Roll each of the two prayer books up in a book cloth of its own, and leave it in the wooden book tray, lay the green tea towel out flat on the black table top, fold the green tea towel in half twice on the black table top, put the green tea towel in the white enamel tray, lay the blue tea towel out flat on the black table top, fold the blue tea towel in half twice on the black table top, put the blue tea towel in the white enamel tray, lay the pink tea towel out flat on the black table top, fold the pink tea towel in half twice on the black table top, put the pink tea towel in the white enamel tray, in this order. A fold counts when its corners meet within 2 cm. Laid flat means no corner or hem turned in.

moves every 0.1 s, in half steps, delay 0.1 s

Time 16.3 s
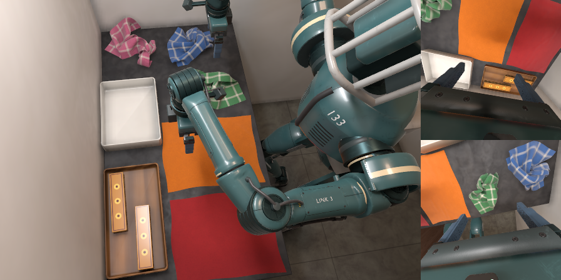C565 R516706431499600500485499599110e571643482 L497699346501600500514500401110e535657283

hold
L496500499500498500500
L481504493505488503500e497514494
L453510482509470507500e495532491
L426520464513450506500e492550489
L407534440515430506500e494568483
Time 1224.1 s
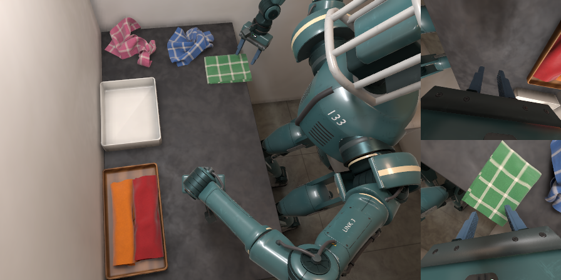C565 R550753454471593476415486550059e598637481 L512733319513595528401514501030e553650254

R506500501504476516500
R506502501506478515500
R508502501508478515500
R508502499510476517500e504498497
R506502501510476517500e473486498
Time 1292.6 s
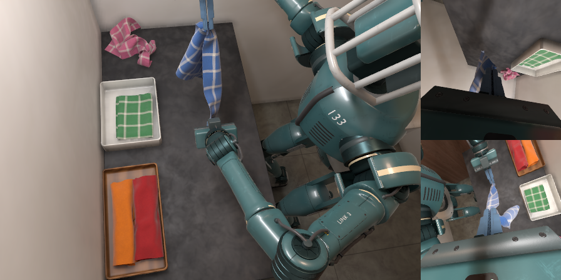C565 R511658401513588454401514500003e540659470 L516717361495573569401507485002e549648260

R519512507506520487500 L525484474487504496500
R521514507506522487500 L525484474487502496500
R521514507506522487500 L525486474487502496500
R519514507506522487500 L525486476487504496500
R519516505506520487500 L525486476487504494500
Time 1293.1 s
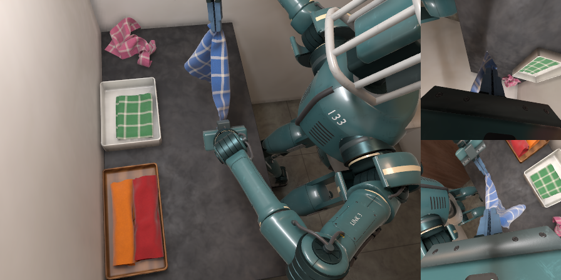C565 R516662403514589456406525521003e543660473 L523712354500580560401509487002e554642257

R521518505506520487500 L525486476489502493500
R521520505506522487495e520502515 L525486476489502495500
R521520505506522487500 L525486476487504496500
R521520505507522489500 L525486478487504496500
R521522503509522489500 L523486479489504495500
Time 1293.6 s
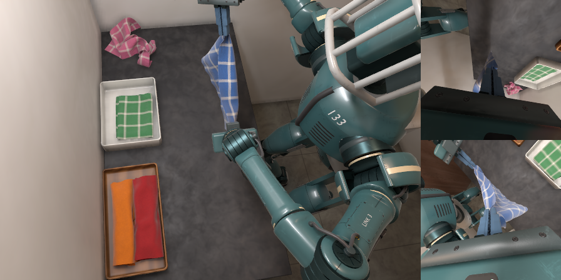C565 R522667404516590459416534541002e548661477 L530709347505586550402513488002e559637256

R521524503509522489500 L523488479489502493500
R518524502507522489500 L523488479489502493500
R518524502507520489500 L524490481487504496500
R521524503507520489500 L524490483487504496500
R520524501507520489500 L524490483489502495500
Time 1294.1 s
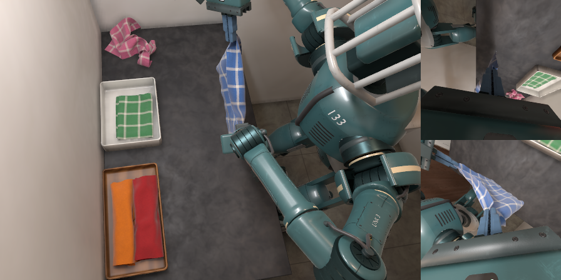C565 R527674405517591462430538560002e552663480 L536705342511591541402516489002e563633255

R520524501507520489500 L522488483491502495500
R518526500507520489500 L520490483489502495500
R518526500507520489500 L520490483489504495500
R518526500507520491500 L520490485489504495500
R518524500507518491500 L520490485491502495500
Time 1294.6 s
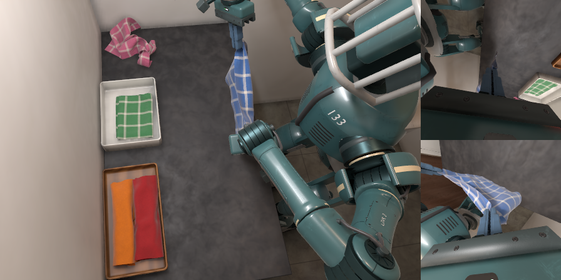C565 R532681405519591464446540574002e555665482 L542702337515594531402519490002e566629255

R518524500507518491500 L520492487491502495500
R516524498505518493500 L518492487491502495500
R516524498505516493500 L517492490491502495500
R516522498505514491500 L517492490492502497500
R516522498505516493500 L517494490492502497500
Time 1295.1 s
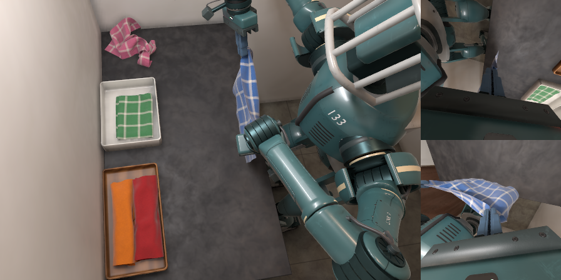C565 R536688404520592466462540584002e557667484 L547700334519595524403522490002e568627256

R514520498505516493500 L515494490494502497500
R514520498505514493500 L515494492493502495500
R512518496505512493500 L513494492493502495500
R512518496505512495500 L511494492494502497500
R510516499503510495500 L511496494496502499500
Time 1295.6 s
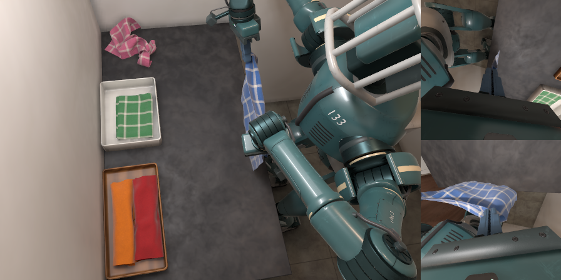C565 R540693403521592468476537590002e559668484 L551698332523596517404525490002e569625257

R510516499503510495500 L511496494
R510514497503510495500 L509496495498500498500
R508512497504508497500 L507496495
R506510499504506497500 L506496497
R504508499502504498500 L506496497498502500500
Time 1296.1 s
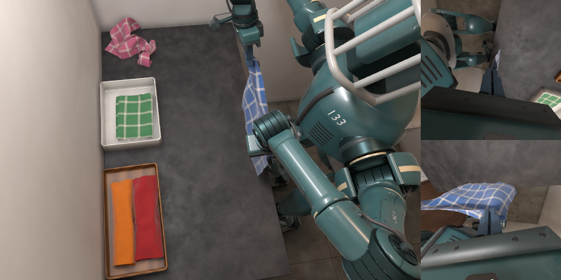C565 R542697403522593469484535592002e560669485 L553697331524596515404525490002e571625256

hold
R502500500500502500500
hold
hold
hold
